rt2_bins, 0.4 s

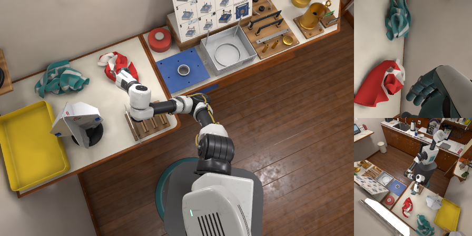R 405 -471 186, -7 -64 -76, 99 -15 4, 18, tips 15 30 124, 21 63 125, 4 64 125, -12 64 121, -28 66 109. Base. Camera 134 -55 1133, 4 -28 -96, -99 -16 0

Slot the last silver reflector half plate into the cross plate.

0 131 128 127 128 129 128 207 128 128 128 128 128 128 128 128 128 128 128 128 128 128 128 115 130 134
